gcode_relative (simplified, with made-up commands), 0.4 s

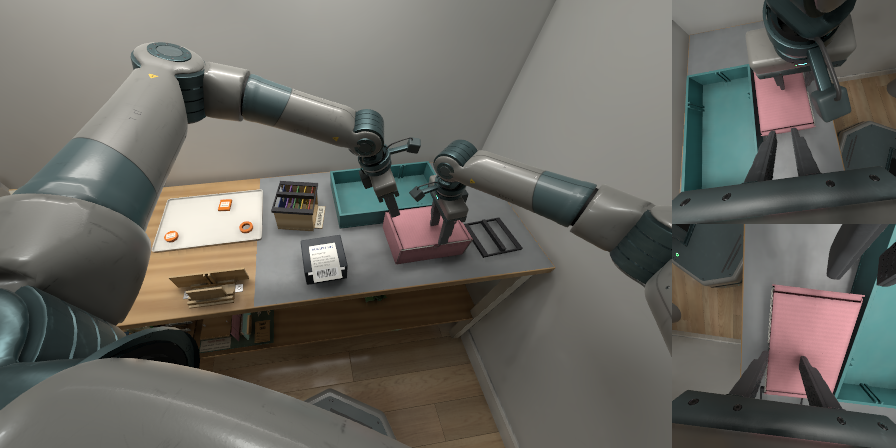R 674 -76 102, 8 -14 -99, 87 49 0, 56. L 642 63 181, 21 -31 -93, -87 -49 -3, 27. Base. Head 21 51. Camera 129 28 730, 58 22 -78, 36 -93 0

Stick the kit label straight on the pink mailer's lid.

T1 G91 G1 X-7.0 Y0.1 Z26.5 A4.4 B7.2 C-12.5 S46.2
T2 G91 G1 X-0.3 Y0.0 Z0.2
